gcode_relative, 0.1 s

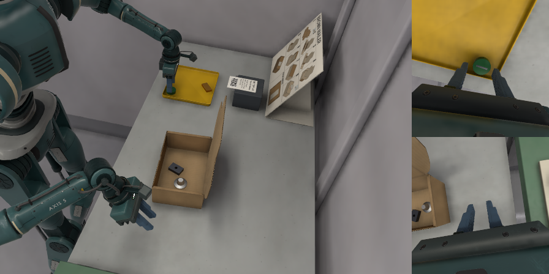R 430 -281 128, 53 0 -85, -2 -100 -1, 26. L 386 400 38, 1 -1 -100, -3 -100 0, 52. Base. Camera 552 -803 1016, 0 69 -72, 99 9 8

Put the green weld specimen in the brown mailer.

T2 G91 G1 X0.1 Y0.0 Z-5.5
